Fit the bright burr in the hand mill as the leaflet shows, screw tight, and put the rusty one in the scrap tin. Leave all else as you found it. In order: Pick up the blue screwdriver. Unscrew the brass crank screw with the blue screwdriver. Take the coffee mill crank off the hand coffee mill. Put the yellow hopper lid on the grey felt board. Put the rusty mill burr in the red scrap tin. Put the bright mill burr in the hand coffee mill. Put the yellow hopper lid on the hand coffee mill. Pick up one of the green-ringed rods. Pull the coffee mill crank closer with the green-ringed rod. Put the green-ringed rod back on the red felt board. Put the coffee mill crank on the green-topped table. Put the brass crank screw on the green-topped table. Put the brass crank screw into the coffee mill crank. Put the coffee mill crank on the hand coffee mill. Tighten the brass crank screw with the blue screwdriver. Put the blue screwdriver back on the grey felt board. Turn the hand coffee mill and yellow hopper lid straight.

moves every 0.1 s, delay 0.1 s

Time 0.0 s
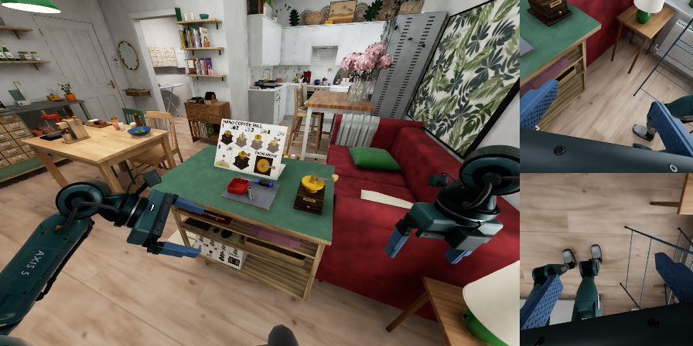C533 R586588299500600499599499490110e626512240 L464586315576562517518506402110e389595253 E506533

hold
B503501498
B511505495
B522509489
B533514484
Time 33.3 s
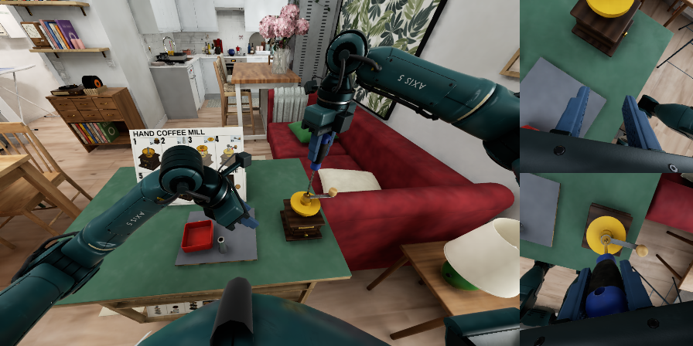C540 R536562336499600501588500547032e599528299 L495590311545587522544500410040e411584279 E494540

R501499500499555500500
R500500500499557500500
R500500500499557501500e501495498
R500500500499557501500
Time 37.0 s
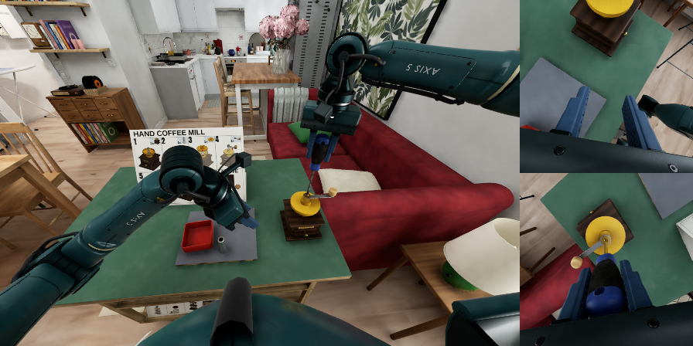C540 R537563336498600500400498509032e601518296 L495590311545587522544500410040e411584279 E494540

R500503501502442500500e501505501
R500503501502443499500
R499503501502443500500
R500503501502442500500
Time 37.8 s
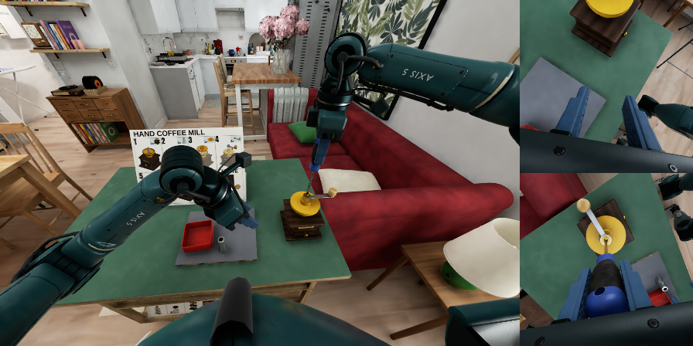C540 R537563336501600501500501400032e600522298 L495590311545587522544500410040e410584279 E494540

R499503501501442501500
R499503501501442501500
R499503501501442501500e501503500
R498503500501442501500
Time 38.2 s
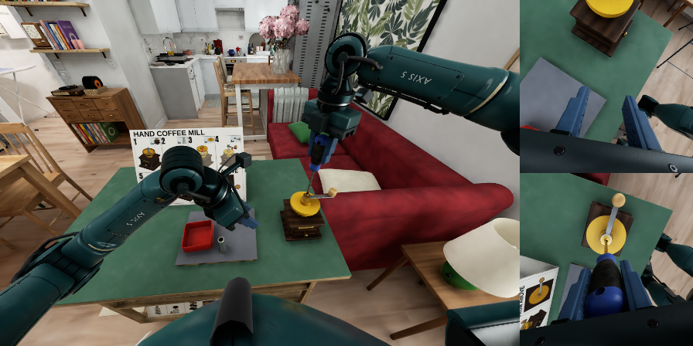C540 R537563336500600501574501433032e600524298 L495590311545587522544500410040e410584279 E494540

R498503500501442501500
R498503500501442500500
R499503500501442500500
R499503500501442501500
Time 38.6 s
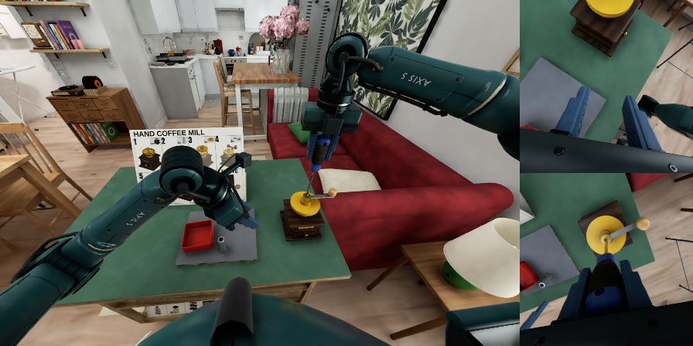C540 R537563336500600502599500510032e600526298 L495590311545587522544500410040e411584279 E494540

R499502500500446501500e501504500
R498499500500465501500
R498496500500490501500
R499495500499520501500
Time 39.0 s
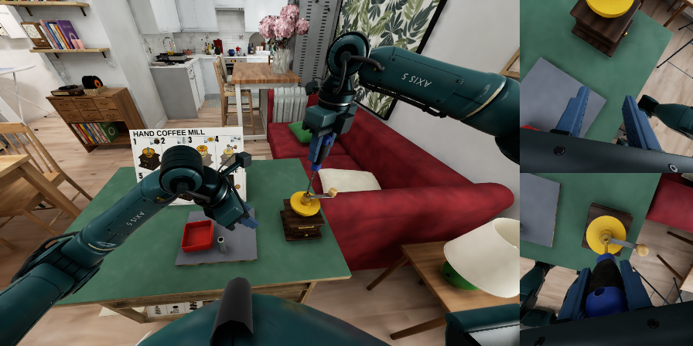C540 R537563336499600502583500556032e600526298 L495590311545587522544500410040e410584278 E494540

R499496499499543502500
R500500500499555501500
R501500500499557501500e501494498
R500500500499557501500
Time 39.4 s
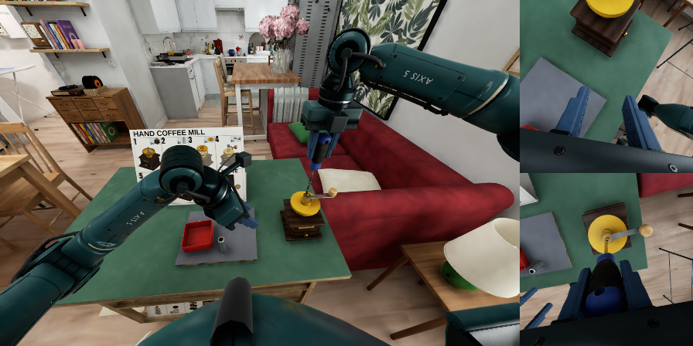C540 R537562336499600502599502489032e600525298 L495590311545587522544500410040e410584278 E494540

R500499500499557501500
R500500500498557501500
R500500500498557501500e499493499
R500500500499557500500
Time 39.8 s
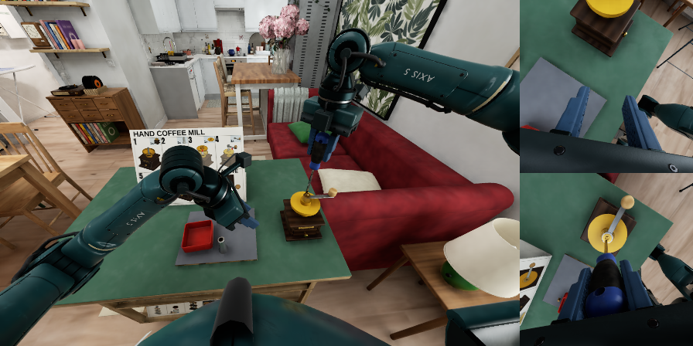C540 R537562336499600501558501419032e600523297 L495590311545587522544500410040e410584278 E494540

R500499500499557500500
R500500500499557501500
R500499500499558501500e500494498
R500499500499558501500
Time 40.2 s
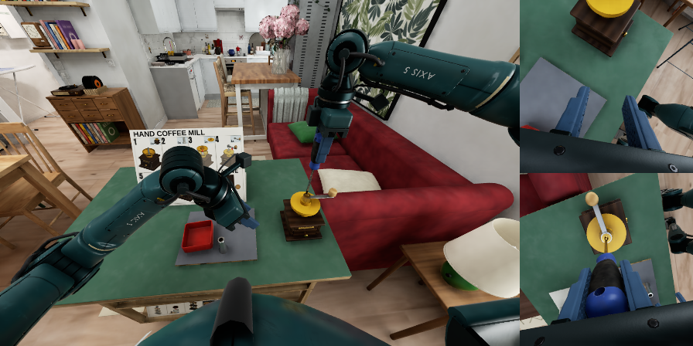C540 R537562336499600501479500402032e600521297 L495590311545587522544500410040e410584278 E494540

R500500500499557501500
R500500500499557501500
R500500500498557501500e500492497
R500500500498557501500
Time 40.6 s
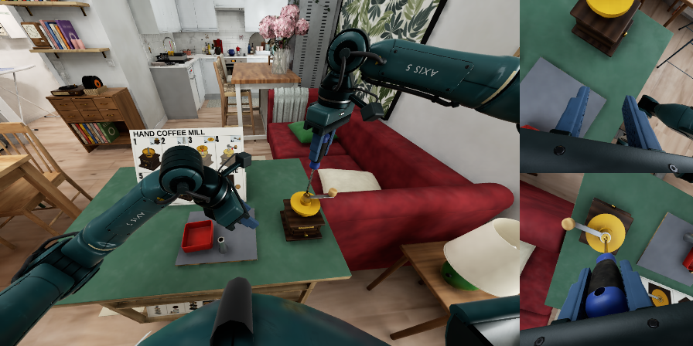C540 R537562336498600500413499450032e600518296 L495590311545587522544500410040e410584278 E494540

R500499500499557500500
R500499500499557500500
R500499500499557501500
R500500500499557501500e500492497
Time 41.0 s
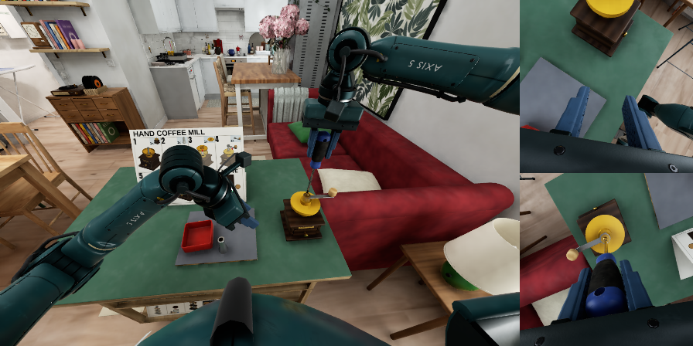C540 R537562336498600500405498530032e601516295 L495590311545587522544500410040e411584279 E494540

R500500500498558501500
R500500500498558501500
R500500500499553501500
R500499500499534500500
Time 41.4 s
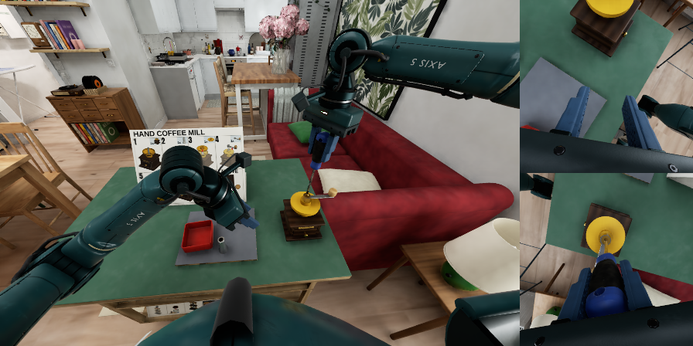C540 R537562336497600501457498590032e601513294 L495590311545587522544500410040e411584278 E494540

hold
R500500500500502500500
hold
hold
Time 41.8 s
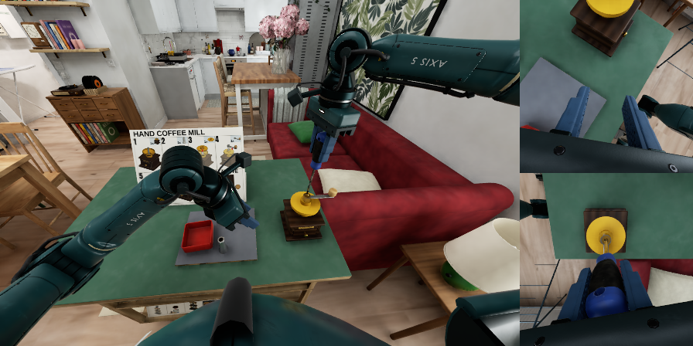C540 R537562336497600501468498595032e601513294 L495590311545587522544500410040e410584278 E494540

hold
R501501501
R501504501
R501506500500497500500
R500505500501477499500
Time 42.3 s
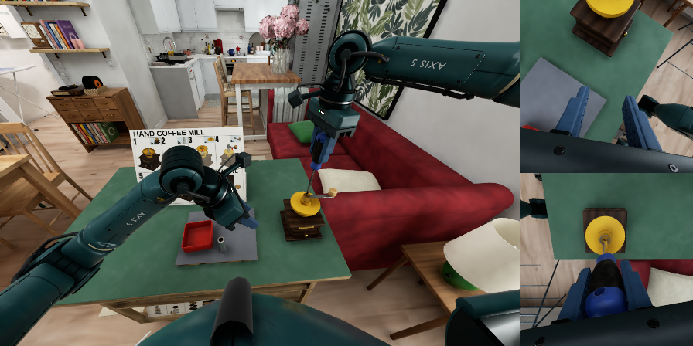C540 R537563336498600501466498594032e601514294 L495590311545587522544500410040e410584279 E494540

R500504500502456499500e500503501
R500503501502445499500
R500503501502443499500
R500503501502442499500
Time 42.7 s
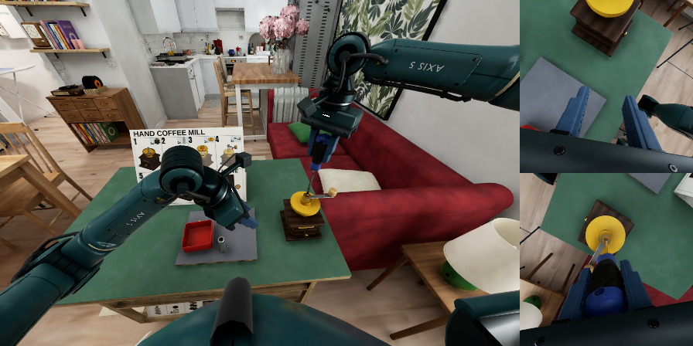C540 R537563336498600500413498549032e601515295 L495590311545587522544500410040e411584279 E494540

R500503501503442499500
R501503501503442500500e503506500
R500503502503442500500
R500503502503442500500
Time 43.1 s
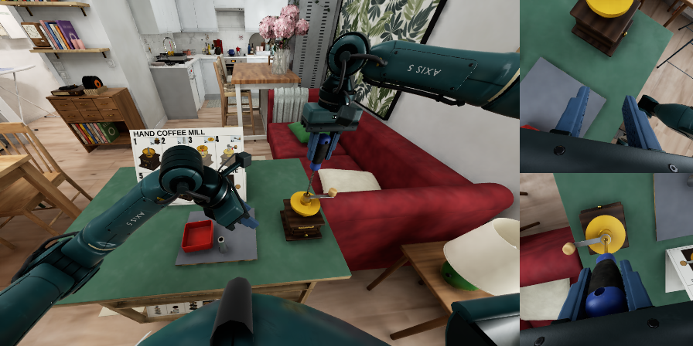C540 R537563336498600501405498468032e601518296 L495590311545587522544500410040e410584279 E494540

R499503502503442500500
R499503502503442500500
R499503502503442500500e502504500
R499503501503442500500
